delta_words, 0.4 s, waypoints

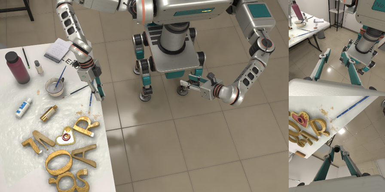R -113 1285 666, 30 87 -39, 41 26 88, 23. L 315 1260 755, -60 54 59, 74 12 66, 50. Camera 2194, 7 88 46, 100 -8 0

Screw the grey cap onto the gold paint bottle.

R right 101 up 22 away 20 tipnear 15 ccw 24 tipright 4 close 23 L left 33 down 25 near 28 tipaway 23 ccw 11 tipleft 15
